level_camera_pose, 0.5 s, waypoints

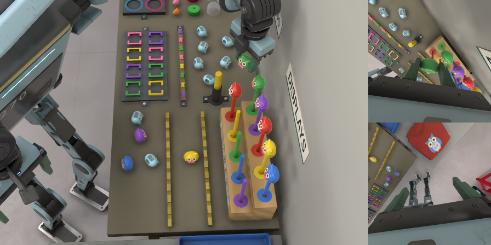R -301 809 341, 0 100 0, -56 0 -83, 110. L 167 926 761, -3 100 4, 60 5 -80, 43. Camera 1206, 0 85 53, 100 0 0
R425702335500600500444500417110 L542731440497600504560505420043

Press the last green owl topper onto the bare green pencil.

L539729413499600506524506403040
